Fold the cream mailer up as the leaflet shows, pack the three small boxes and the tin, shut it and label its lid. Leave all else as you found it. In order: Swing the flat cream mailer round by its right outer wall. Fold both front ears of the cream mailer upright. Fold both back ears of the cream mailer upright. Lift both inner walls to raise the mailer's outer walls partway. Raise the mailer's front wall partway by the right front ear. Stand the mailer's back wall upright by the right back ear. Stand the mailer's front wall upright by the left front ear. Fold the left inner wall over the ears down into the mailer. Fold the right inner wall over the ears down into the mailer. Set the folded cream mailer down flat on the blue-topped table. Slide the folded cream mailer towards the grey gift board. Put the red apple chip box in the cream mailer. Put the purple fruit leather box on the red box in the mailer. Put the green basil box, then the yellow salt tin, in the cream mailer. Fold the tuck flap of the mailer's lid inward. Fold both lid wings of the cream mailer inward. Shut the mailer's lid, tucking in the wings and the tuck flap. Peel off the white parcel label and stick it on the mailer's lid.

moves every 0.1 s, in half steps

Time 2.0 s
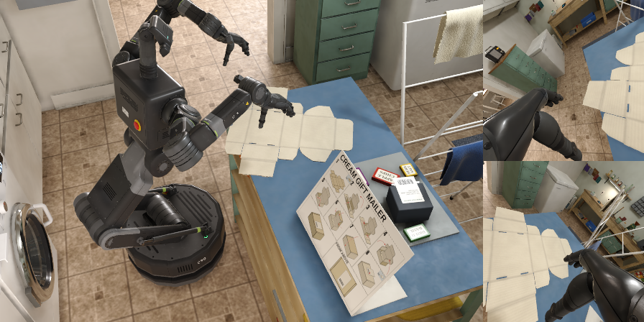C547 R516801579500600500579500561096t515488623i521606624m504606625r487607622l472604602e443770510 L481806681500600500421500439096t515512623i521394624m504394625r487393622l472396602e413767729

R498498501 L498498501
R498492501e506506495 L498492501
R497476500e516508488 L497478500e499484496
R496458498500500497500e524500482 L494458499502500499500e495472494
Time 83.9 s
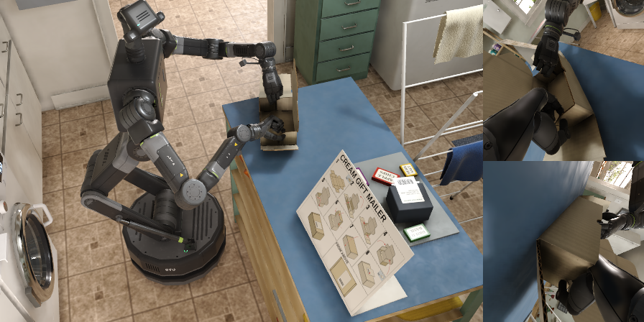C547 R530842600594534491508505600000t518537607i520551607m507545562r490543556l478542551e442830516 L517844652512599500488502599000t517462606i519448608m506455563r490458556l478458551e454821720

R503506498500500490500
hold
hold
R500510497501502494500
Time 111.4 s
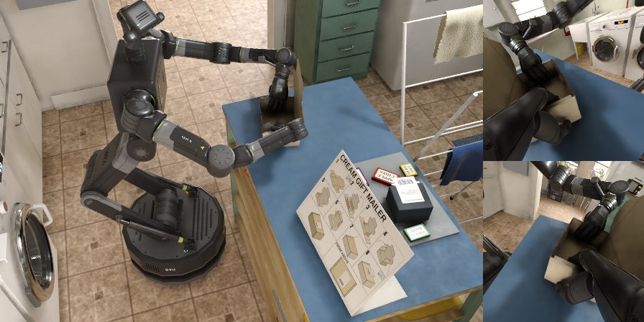C547 R517851597469595505497494600008t516537622i521560624m504561625r488567622l471566609e469808534 L514850651468594491500509600009t517461621i521438625m504437624r488435621l471435609e463818707

R493524500503504513500t500500499i500502500m500501500r500501499e499506506
R493520500503504513500t500501499i500501500m500501500r500501500
R494514499503504513500t500501499i500502500m500502500r500502500l501502500
R494510499t500501500i500501500r500501500l501501500
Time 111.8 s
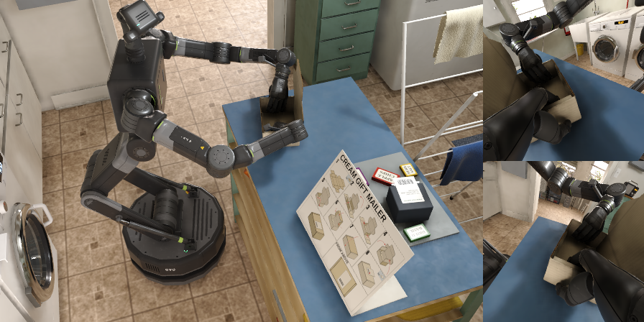C547 R517851598469595508498491600012t516535622i520562624m504562624r488567621l470567609e469808534 L515850651468594491500509600009t518461622i521438625m504437624r488435621l471435609e463818707

R494510499501504512500r500499500
Rr500497500
Rt501503499i500499500
hold
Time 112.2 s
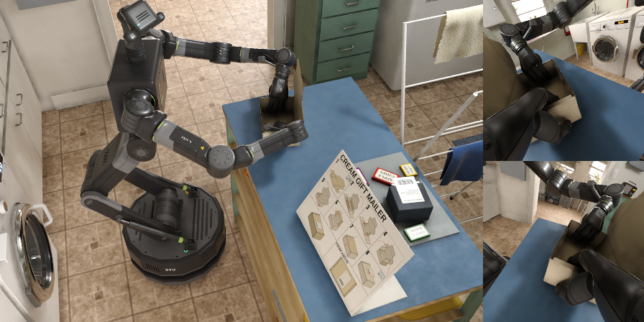C547 R516850598467594509499490600014t515534623i520562624m504563624r488566621l470567609e469808534 L515850651468594491500509600009t518461622i521438625m504437624r488435621l471435609e463818707

R496508498500502507500t501502499i500501500m500502500r500501500l501502500 L496512505t500500499i500499500m500499500r500499500l501498500
R494474499502502499500t501501499i500503500r500502500l501503500 L494478502498492501500t500501499i500497500m500497500r500497500l501497500
R491432502503504490500m500502500 L493438498497488492500t500502499
R486394501505508484500t501500499 L490400497495486484500e489480544
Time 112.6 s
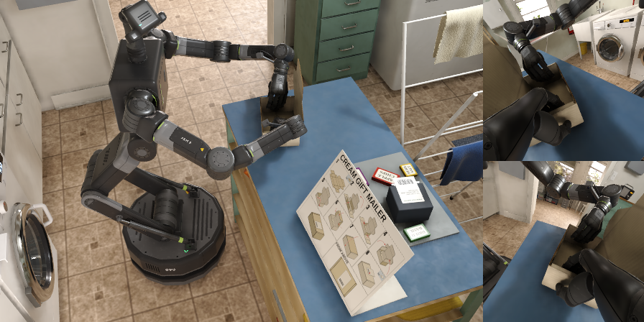C547 R516845598470595509499490600015t516535622i520564624m504565624r488566621l471570609e468807531 L515845651470595490496509599012t517463621i521436625m504435624r488433621l471433609e462817710

R478384494503512480500 L481388502497484480500t500501501
R468402482501524482500e469462430 L470402513501476482500
R461426472498536484500t500498501 L461426525503466485500t500502501l501498500
R451454459497548490500t499495502i500502501m500501501r500501500 L451450535504454489500t499505501i500499500m500499501l501497500
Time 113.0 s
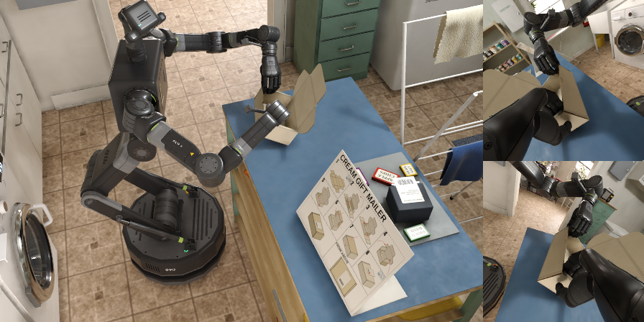C547 R510824595487598513517489598020t516534622i520567625m504570625r487572622l471570609e461799516 L509824653487598486478511597018t517465622i521433625m504430625r488427622l472431609e457813722

R443466448494558492500t499495502m500499500 L443464547505444494500
R438476436494564495500i501497499r500491498 L437474559506436495500m500507499r500510498
R440478425492570493500i500491498m500485496r500485498 L435478570509432495500i500509499m500515497r499516498
R498498501500500500500t500496500i499486497m499478494r499479498l501503500 L498498501500500500500i499515498r498525498
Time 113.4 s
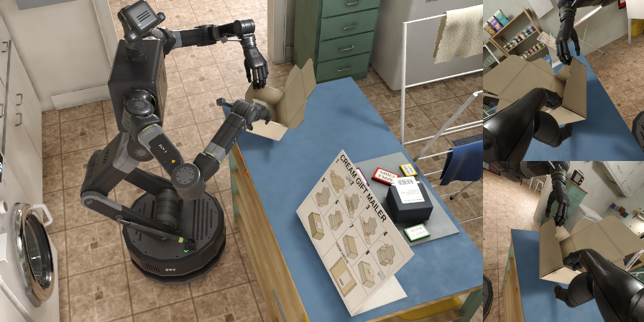C547 R496818590497599515550488586046t515530624i524586627m508594629r490597622l471570609e446794500 L497819656494599484453512587039t517469622i523419627m507411628r492403623l472430609e445813736

R524506512500482503500t500494501i497478497m497471494r499473499 L519504498500506500500i498521497m498531493r496532498
R525508503501492504500i497478496m497469492r499473498l501503500 L520506500498504501500i498521496m498531492r497532496
Rt500496501i498482497m498473492r500476496 Li499514496m499525491r498526495
Ri498484497m498473491r501475494 Li500511497m499522492r499527492
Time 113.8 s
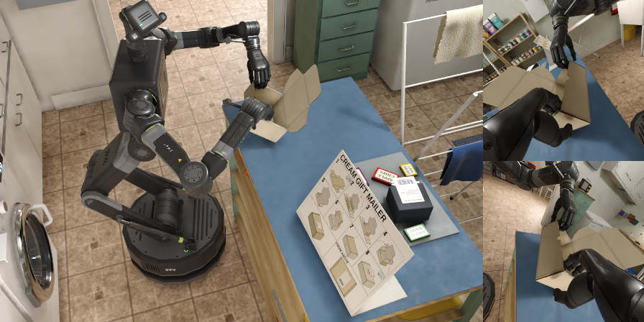C547 R500819594493598517539487591037t515524624i522573625m505580627r486580622l473573609e450796504 L499820654492598483457512589022t516469622i521435624m505429626r488422624l472430609e448813733

Rt500498500m498473490r502474494 Lm500522491r500529491
Ri498486497m499473489r502473493 Lr500529490
Rm499473488r503473493 Li499507498m500521491r501529489
Rm500473488r503472492 Li499506498r501530488
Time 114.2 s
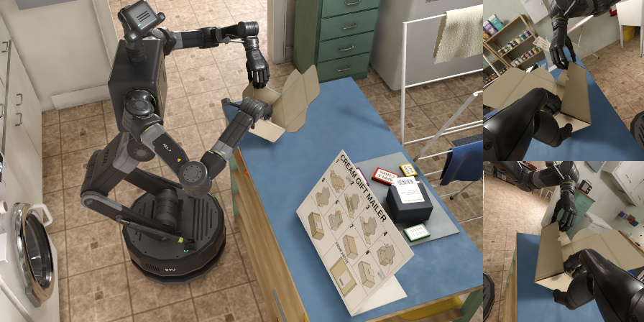C547 R500819595493598517538486592036t515522624i521570625m504576627r486577622l473573609e450796505 L499820653492598482458513590019t516469622i521438624m504432625r488425623l472430609e448814733

Ri499488497m500473487r503472492 L508502527i499505498m500520491r501530487
Ri499489497m500473487r503472491 Li500504499r501530487
R511502471i500496499m499489496r502491498l500497500 L509502528i500502499r502531486
R521504471t500506499m500493498r502495499l500494500 L520504530i501501500m501520491
